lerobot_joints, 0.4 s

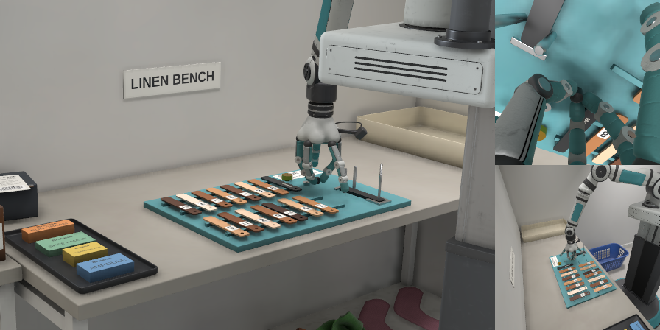R joints 37 68 88 0 23 -91, 493 -321 52, 0 0 -100, 58 81 0, 11, tips 0 -14 146, 94 -31 143, 8 10 147, -8 11 146, -102 -33 139. Torso joints 860. Camera -512 1264 596, 59 -77 -27, -79 -61 3
{"j1.pos": 36.6, "j2.pos": 68.4, "j3.pos": 88.4, "j4.pos": 0.0, "j5.pos": 23.2, "j6.pos": -91.1, "grip.pos": 7, "thumb_x.pos": 0.0, "thumb_y.pos": -14.1, "thumb_z.pos": 146.2, "index_x.pos": 93.7, "index_y.pos": -30.8, "index_z.pos": 143.0, "middle_x.pos": 7.6, "middle_y.pos": 10.2, "middle_z.pos": 146.7, "ring_x.pos": -8.0, "ring_y.pos": 10.6, "ring_z.pos": 146.5, "little_x.pos": -101.9, "little_y.pos": -32.7, "little_z.pos": 138.7, "t1.pos": 860.0}

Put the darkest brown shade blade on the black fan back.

{"j1.pos": 36.6, "j2.pos": 70.8, "j3.pos": 85.9, "j4.pos": 0.0, "j5.pos": 23.4, "j6.pos": -99.6, "grip.pos": 0, "thumb_x.pos": 0.0, "thumb_y.pos": -8.8, "thumb_z.pos": 143.5, "index_x.pos": 93.0, "index_y.pos": -30.7, "index_z.pos": 143.4, "middle_x.pos": 5.0, "middle_y.pos": 6.4, "middle_z.pos": 144.5, "ring_x.pos": -5.9, "ring_y.pos": 7.2, "ring_z.pos": 144.4, "little_x.pos": -102.2, "little_y.pos": -32.8, "little_z.pos": 138.5, "t1.pos": 860.0}
